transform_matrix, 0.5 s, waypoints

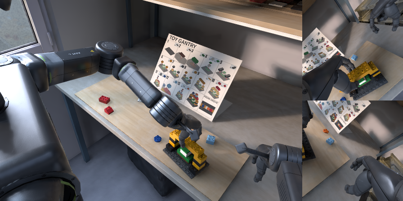R 583 -205 88, -1 0 -100, 83 55 0, 54, tips 14 12 124, 23 80 125, 6 81 125, -10 40 66, -22 39 59. L 464 -1 106, 1 0 -100, -100 -5 -1, 31, tips 14 -22 124, 23 -68 125, 6 -68 125, -10 -43 56, -22 -42 51. Base. Camera 73 -343 705, 43 64 -63, 83 -56 0
right matrix: -0.554 0.833 -0.005 0.583 0.833 0.554 0.001 -0.205 0.004 -0.004 -1.000 0.088; gripper: 0.054; thumb: 0.014 0.012 0.124; index: 0.023 0.080 0.125; middle: 0.006 0.081 0.125; ring: -0.010 0.040 0.066; little: -0.022 0.039 0.059
left matrix: 0.051 -0.999 0.008 0.464 -0.999 -0.051 -0.003 -0.001 0.003 -0.008 -1.000 0.106; gripper: 0.031; thumb: 0.014 -0.022 0.124; index: 0.023 -0.068 0.125; middle: 0.006 -0.068 0.125; ring: -0.010 -0.043 0.056; little: -0.022 -0.042 0.051
base: 0.000 0.000 0.000

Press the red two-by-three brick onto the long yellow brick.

right matrix: -0.554 0.833 -0.005 0.582 0.833 0.554 0.000 -0.205 0.002 -0.004 -1.000 0.089; thumb: 0.015 0.012 0.124; index: 0.023 0.081 0.125; little: -0.021 0.039 0.060
left matrix: 0.051 -0.999 0.010 0.450 -0.999 -0.051 -0.003 0.059 0.004 -0.009 -1.000 0.141; gripper: 0.054; thumb: 0.015 -0.013 0.125; index: 0.023 -0.081 0.125; middle: 0.006 -0.082 0.125; ring: -0.010 -0.041 0.064; little: -0.021 -0.040 0.056
